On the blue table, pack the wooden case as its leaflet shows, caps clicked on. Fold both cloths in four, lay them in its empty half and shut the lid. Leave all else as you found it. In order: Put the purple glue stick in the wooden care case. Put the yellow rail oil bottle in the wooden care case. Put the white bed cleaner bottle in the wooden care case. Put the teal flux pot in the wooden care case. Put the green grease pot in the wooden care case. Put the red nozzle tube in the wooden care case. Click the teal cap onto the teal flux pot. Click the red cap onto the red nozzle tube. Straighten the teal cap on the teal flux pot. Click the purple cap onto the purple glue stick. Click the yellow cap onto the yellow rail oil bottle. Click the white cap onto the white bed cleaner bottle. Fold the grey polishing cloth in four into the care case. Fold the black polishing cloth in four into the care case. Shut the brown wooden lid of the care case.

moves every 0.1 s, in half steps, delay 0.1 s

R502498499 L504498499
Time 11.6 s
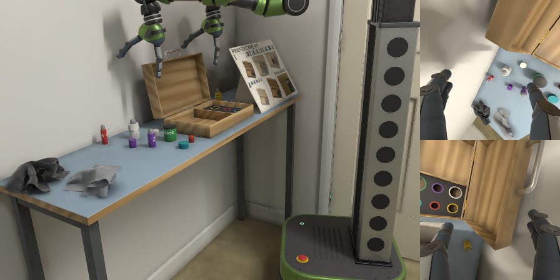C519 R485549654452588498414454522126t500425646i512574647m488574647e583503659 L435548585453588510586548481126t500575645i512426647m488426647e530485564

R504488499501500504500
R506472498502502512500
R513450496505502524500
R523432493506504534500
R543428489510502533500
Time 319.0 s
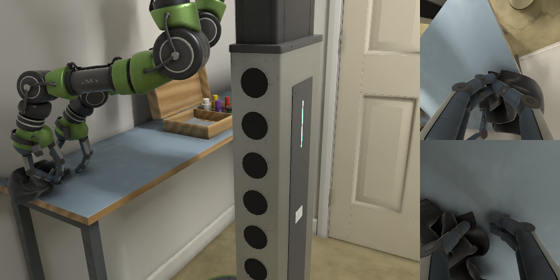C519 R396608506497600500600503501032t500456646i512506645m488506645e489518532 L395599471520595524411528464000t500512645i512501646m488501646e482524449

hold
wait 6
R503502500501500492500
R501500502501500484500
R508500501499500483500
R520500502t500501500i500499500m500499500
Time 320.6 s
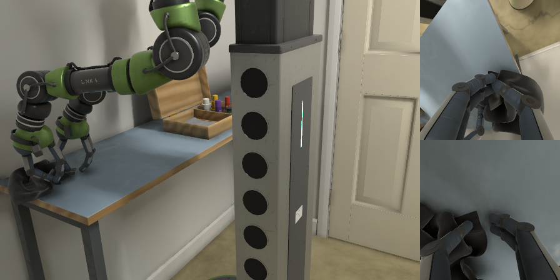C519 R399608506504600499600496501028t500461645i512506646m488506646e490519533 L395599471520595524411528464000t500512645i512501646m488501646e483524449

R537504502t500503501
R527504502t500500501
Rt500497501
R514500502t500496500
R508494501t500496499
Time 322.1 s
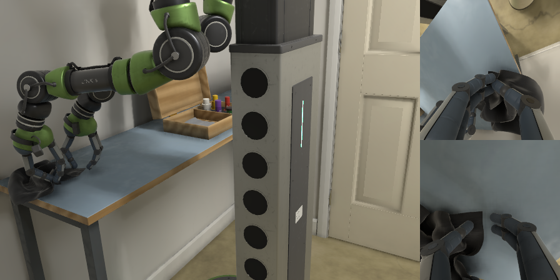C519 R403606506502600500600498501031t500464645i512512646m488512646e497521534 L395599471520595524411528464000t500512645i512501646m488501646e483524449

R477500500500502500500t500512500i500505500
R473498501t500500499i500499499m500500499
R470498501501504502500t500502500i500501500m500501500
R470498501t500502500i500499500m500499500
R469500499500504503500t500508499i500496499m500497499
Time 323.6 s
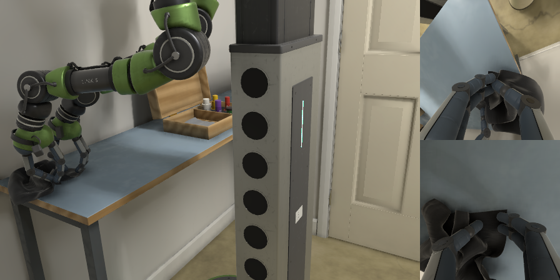C519 R392608505501600500600499498024t500479645i512520646m488520646e483515531 L395599471520595524411528464000t500512645i512501646m488501646e483524449

hold
R506506501500502500500t500503500i500497500m500496500
Rt500504500i500496500
Rm500496500
R504506502502500499500t500504501i500496501m500496501
Ri500497501m500496501
R506506501t500504500i500496500m500496500
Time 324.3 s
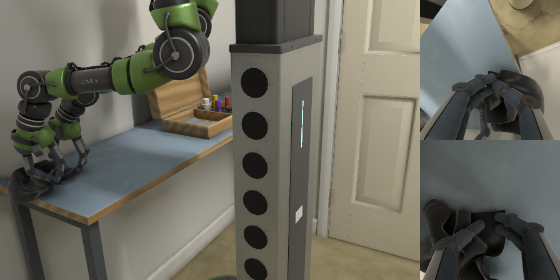C519 R392608505501600500600499497017t500483645i512517646m488516646e483515530 L395599471520595524411528464000t500512645i512501646m488501646e482524449

Rt500506500i500495500m500495500
R508508501499500498500i500495500m500495500
Rt500505500i500496500m500495500
Rt500506500i500495500m500495500
Rt500506500i500495500m500495500
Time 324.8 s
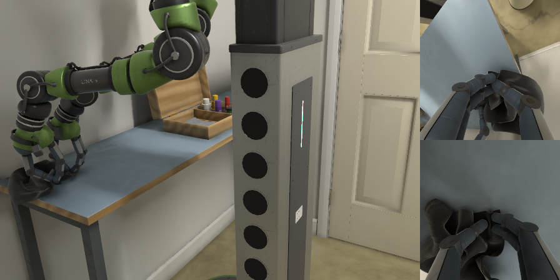C519 R391608505501600500600499498005t500488646i512511646m488510647e482515530 L395599471520595524411528464000t500512645i512501646m488501646e482524449

Rt500506499i500496500m500495500
Rt500506499i500495500m500495500
Rt500507499i500495500m500494500
Rt500502499i500494500
Rt500503499i500496500m500497499
Rt500512495i500492496m500491496
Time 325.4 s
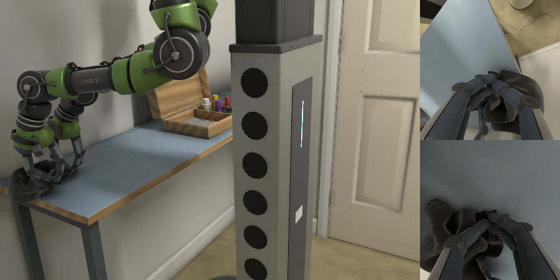C519 R391607505501600499600499498000t500490647i512506648m488505648e483515530 L395599471520595524411528464000t500512645i512501646m488501646e482524449

Rt500521490i500487493m500486493
Rt500526486i500483490m500482490
hold
Rt500524487i500482491
R512502503 L503496500498502501500
R518492506500504500500 L504488502498504501500
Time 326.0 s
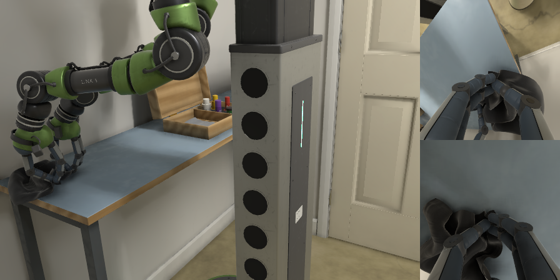C519 R391608505501600499600499498000t500492646i512505647m488502647e482515530 L395599471520595524411528464000t500512645i512501646m488501646e482524449

R525474509500506500500 L505478504497506502500
R531454511501510502500 L508468507495510504500
R535438513501512502500 L512460509494512505500
R541432517501516502500 L513456510492514506500
R543430520500516503500 L514452512493514508500
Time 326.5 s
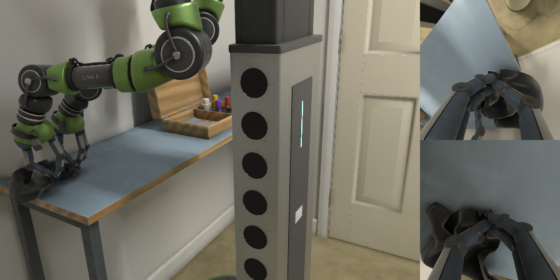C519 R395603507501600500600499493000t500492646i512505647m488502646e490518532 L395595471519596521409525468000t500512645i512501646m488501646e484523448

R546430523500518503500 L515450516493516508500
R547434524501518504500 L519448518495518509500
R548436526501518504500 L522448521495518509500
R551438526501520504500 L523446523496518511500
R552438528501520504500 L524446524496518511500
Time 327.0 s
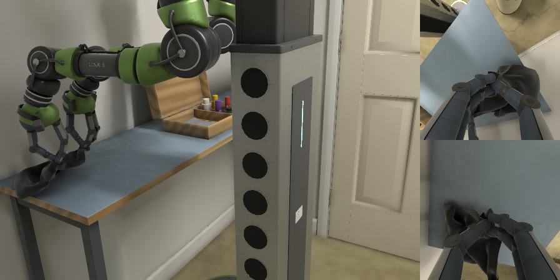C519 R403590511498600500598502482000t500492646i512505647m488502646e502523537 L398586474516598514405519477000t500512645i512501646m488501646e488522444

R552438528502520506500 L525444526496520511500
R551438526502520506500 L525444526496520511500
R551438526504520505500 L527444525496520511500
R551438526502520503500 L524444524497520512500
R551438529502520503500 L526446523497518512500
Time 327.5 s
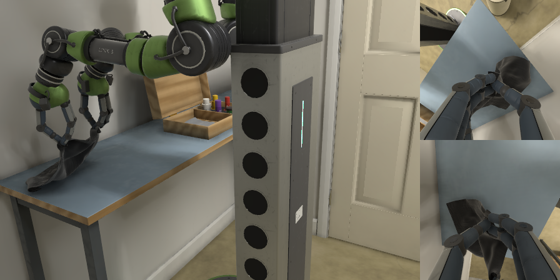C519 R412578516495600501595506469000t500493646i512505647m488502646e513525540 L402576479510599510401511489000t500512645i512501646m488501646e492520439

R549438528501520504500 L524446524497518512500
R551440529504520505500 L527446525497518512500
R553440529504520505500 L528446526497520512500
R555444531504520505500 L531450529497520512500
R557450534502518503500 L535454531497518510500
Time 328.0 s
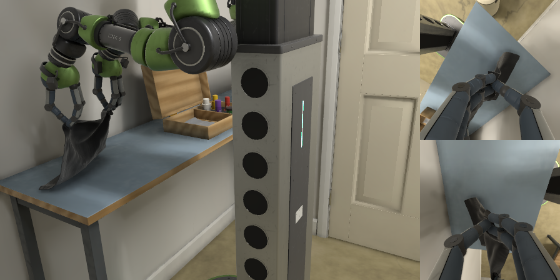C519 R422567521492600503590509457000t500493646i512505647m488502646e521526543 L406565483503600506400503501000t500512645i512501646m488501646e494519432

R558456539502518503500 L537458535497518510500
R559460540501516502500 L541460537499516508500
R560462545501516502500 L542462538499516508500
R560464545501516502500 L545464538499516508500
R563466545501516502500 L546466540499516508500
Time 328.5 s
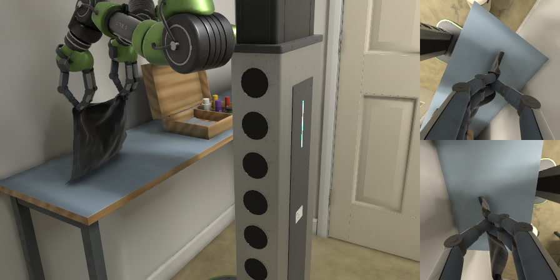C519 R432558529490599506584511447000t500493646i512505647m488502646e531526547 L413557490497600505401496512000t500511645i512501646m488501646e491517423

R563466545504516502500 L546464540499518508500
R563466545504516502500 L545464541499518508500
R560464545504516502500 L543464540499516508500
R560464545501516502500 L543466540499516508500
R560464545501516502500 L546466540501516507500
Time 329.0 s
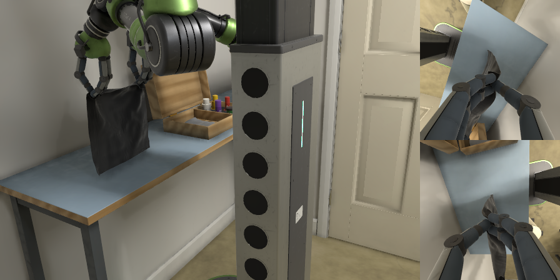C519 R444551537489599508578514439000t500493646i512505647m488502646e541524551 L421551497491600504403491524000t500511645i512501646m488501646e482517417

R559466543501516502500 L545466538501516507500
R556468540501514502500 L541468534501514507500
R549474533503512500500 L533472530501512507500
R538480526503510500500 L527478525501510504500
R523486517 L519486515
